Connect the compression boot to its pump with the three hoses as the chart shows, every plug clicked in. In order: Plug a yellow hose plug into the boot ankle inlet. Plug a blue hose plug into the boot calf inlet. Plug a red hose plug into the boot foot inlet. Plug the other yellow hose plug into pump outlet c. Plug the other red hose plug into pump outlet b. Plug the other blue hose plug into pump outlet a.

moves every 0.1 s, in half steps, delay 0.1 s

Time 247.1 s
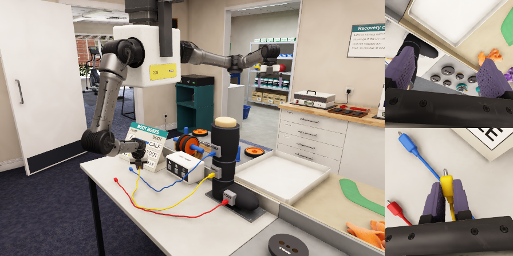C517 R424664579495589545600501509016e403589487 L601548588504600491595493468094e566523663

R559496464500538498500
R561498462500538498500
R563496462500540500500
R561496462500540500500
R559496462500540500500
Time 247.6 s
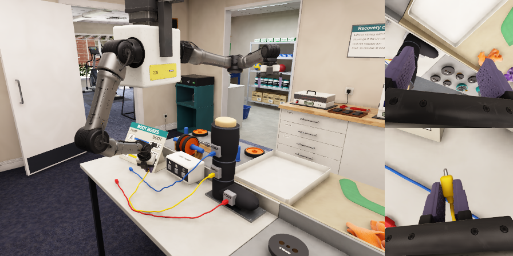C517 R440663569511589544597500474016e398586484 L601548588504600491595493468094e566523663

R559498462500538500500
R561500464500538500500
R563504464498540498500
R563506466498540500500
R561510466500536500500
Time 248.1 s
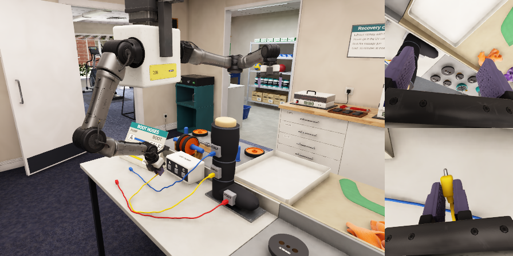C517 R456662559526589537581500442016e395586486 L601548587504600491595493468094e566523663

R563514466500532500500
R559520472500520500500
R549522480
R532514487498502498500
hold
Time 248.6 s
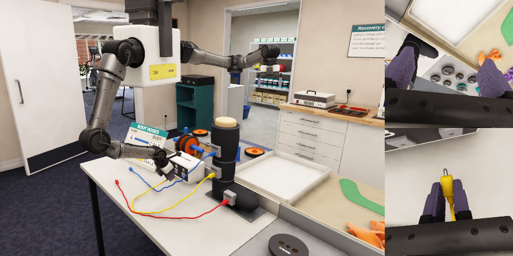C517 R471667551533589530566501425016e400589490 L601548588504600491595493468094e566523663

R498502500500500500500
hold
hold
hold
hold
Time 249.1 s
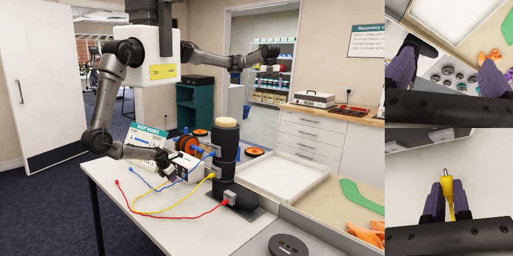C517 R472668551534589530566500425016e401589490 L601548588504600491595493468094e566523663

hold
R512496506
R524492511
R533492517
R527496517
R519498517
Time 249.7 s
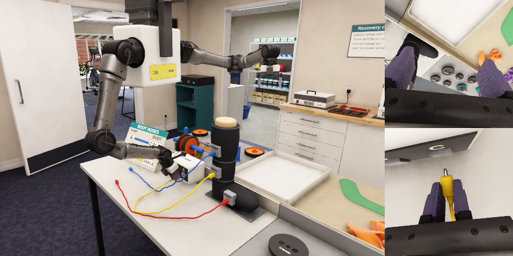C517 R477666553534589530566500425016e404591491 L601548588504600491595493468094e566523663

R515500516
R514500512
R516498511
R516498513e518504503
R521496517
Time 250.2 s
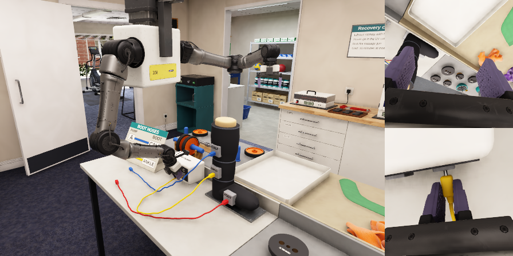C517 R480666556533590529566500425016e407592494 L601549587504600491595493468094e566523663

R523496519
R527496523
hold
hold
hold
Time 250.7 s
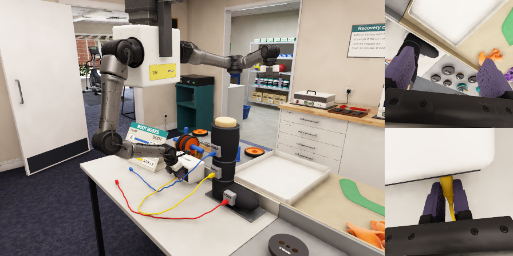C517 R481666557532590528566500425016e410593495 L601549587504600491595494468094e566523663

R508498508502500498500
R498498500500500500500
R496500498
hold
hold
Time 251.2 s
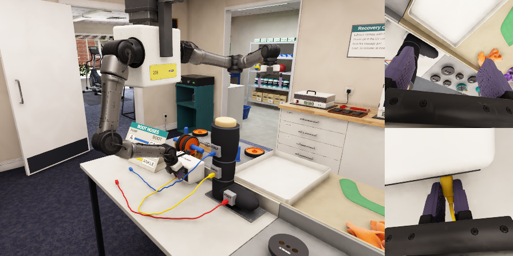C517 R481666557532590528566500425016e409593495 L602548588504600491595493468094e566523663

R496500498500500500511
hold
hold
hold
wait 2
R496486496500500500505
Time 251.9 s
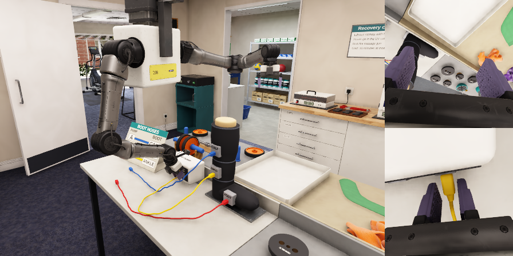C517 R481666557532590528566500425027e409592495 L601548588504600491595493468094e566523663

R486462488
R465452481500494500500
R439460478500486500500
R423478481500476500510
R420494487500466500500
